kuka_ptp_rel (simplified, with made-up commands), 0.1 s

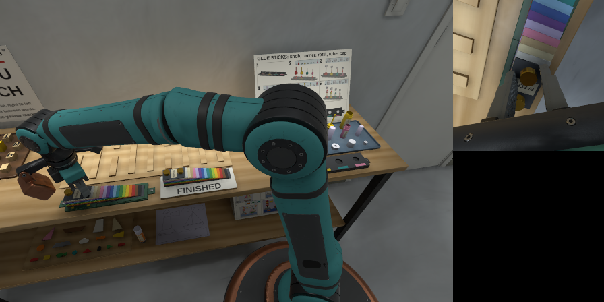R joints -59 15 94 0 71 -60, 441 624 843, 0 0 -100, -88 -48 0, 29. Camera -89 344 1448, 67 -21 -71, -27 -96 2

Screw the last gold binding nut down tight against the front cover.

PTP_REL {A1 -0.04, A2 -0.04, A3 0.02, A4 -0.05, A5 -0.08, A6 -11.37}
